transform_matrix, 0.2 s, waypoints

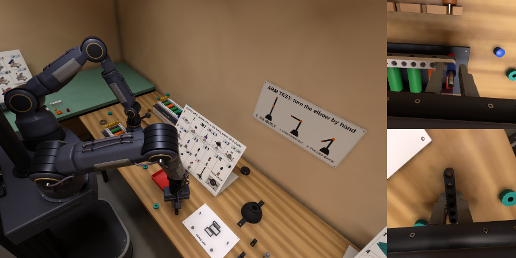R 414 -358 16, 0 0 -100, -88 48 0, 14. L 445 60 72, 0 0 -100, 0 -100 0, 24. Base. Camera 84 -747 930, 53 54 -65, 76 -64 10
right matrix: -0.481 -0.877 0.001 0.414 -0.877 0.481 0.003 -0.358 -0.003 0.001 -1.000 0.016; gripper: 0.014
left matrix: 1.000 -0.001 0.002 0.445 -0.001 -1.000 -0.001 0.060 0.002 0.001 -1.000 0.072; gripper: 0.024
base: 0.000 0.000 0.000

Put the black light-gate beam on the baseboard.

right matrix: -0.481 -0.877 0.003 0.414 -0.877 0.481 0.000 -0.355 -0.002 -0.003 -1.000 0.047; gripper: 0.000
left matrix: 1.000 0.006 0.003 0.447 0.006 -1.000 0.001 0.062 0.003 -0.001 -1.000 0.104
base: 0.000 0.001 -0.001
